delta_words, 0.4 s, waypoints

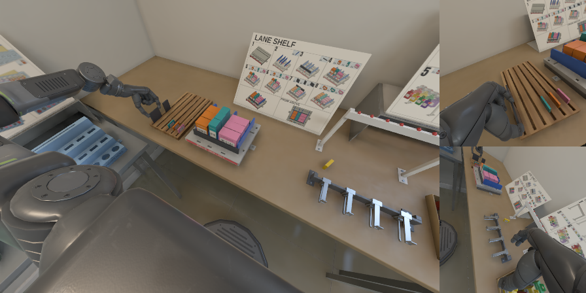R 486 288 -30, 0 100 1, -27 -1 96, 79, tips 15 0 124, 24 94 126, 6 94 125, -10 40 66, -21 39 60. L -303 426 498, 29 94 -18, -51 -1 -86, 32, tips 15 -14 124, 15 -77 125, 6 -43 73, -10 -41 65, -21 -39 59. Base. Head 29 52. Camera 498, -2 82 57, 100 3 0

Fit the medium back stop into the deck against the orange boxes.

R right 0 tipaway 0 open 1t500500500i500500500m500500500r500500500l500500499 L up 7 tipaway 0 close 15t501488499i501512499m500500496r500500496l501499496 B500500500
